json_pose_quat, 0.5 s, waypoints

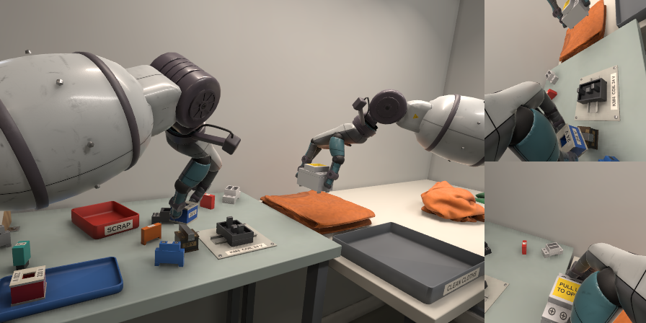R 764 -331 136, 1 35 -94, 100 0 1, 77, tips 21 11 153, 29 111 158, 6 105 155. L 736 51 109, 27 23 -94, -64 77 0, 20, tips 22 -29 153, 23 -84 155, 9 -56 78. Base. Camera 215 243 301, 84 -51 -18, -51 -86 6
{"right": {"position": [0.764, -0.331, 0.136], "rotation": [0.120, -0.697, -0.696, -0.128], "gripper": 0.077, "thumb": [0.021, 0.011, 0.153], "index": [0.029, 0.111, 0.158], "middle": [0.006, 0.105, 0.155]}, "left": {"position": [0.736, 0.051, 0.109], "rotation": [0.166, -0.333, 0.926, 0.062], "gripper": 0.020, "thumb": [0.022, -0.029, 0.153], "index": [0.023, -0.084, 0.155], "middle": [0.009, -0.056, 0.078]}, "base": [0.000, 0.000, 0.000]}

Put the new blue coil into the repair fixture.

{"right": {"rotation": [0.117, -0.702, -0.691, -0.129], "gripper": 0.063, "thumb": [0.025, 0.054, 0.145], "index": [0.028, 0.100, 0.159], "middle": [0.006, 0.089, 0.153]}, "left": {"position": [0.747, -0.022, 0.109], "rotation": [0.173, -0.149, 0.973, 0.023], "gripper": 0.004, "thumb": [0.023, -0.050, 0.147], "index": [0.026, -0.063, 0.149]}, "base": [0.001, 0.000, 0.000]}
